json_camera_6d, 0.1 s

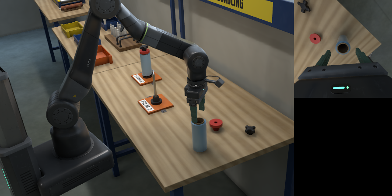R 195 58 1374, 10 87 48, -41 48 -78, 82. Base. Camera 901, -11 -87 -48
{"arm": {"position": [0.195, 0.058, 1.374], "rotation": [0.905, 0.119, -0.409, -0.413, 0.476, -0.776], "gripper": 0.082}, "base": [0.000, 0.000, 0.000]}

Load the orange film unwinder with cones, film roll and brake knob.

{"arm": {"position": [0.196, 0.073, 1.383], "rotation": [0.905, 0.119, -0.409, -0.413, 0.476, -0.776], "gripper": 0.076}, "base": [0.000, 0.000, 0.000]}
